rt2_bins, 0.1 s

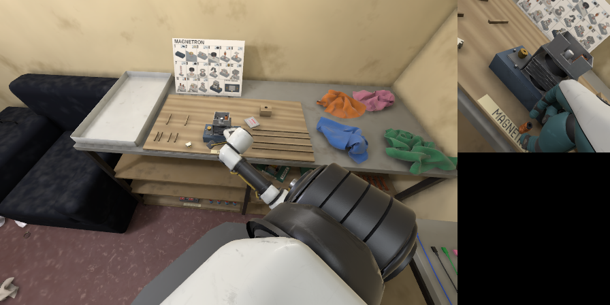R 432 -383 44, 10 -5 -99, 87 -48 11, 14, tips 15 26 125, 15 67 126, 6 44 74, -10 40 66, -21 39 59. Base. Head -41 53. Camera 47 -53 677, 45 -39 -80, -65 -76 0

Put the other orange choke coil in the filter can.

0 128 128 127 128 128 128 218 128 128 128 128 128 128 128 128 128 128 128 128 128 128 128 128 128 128 128 128
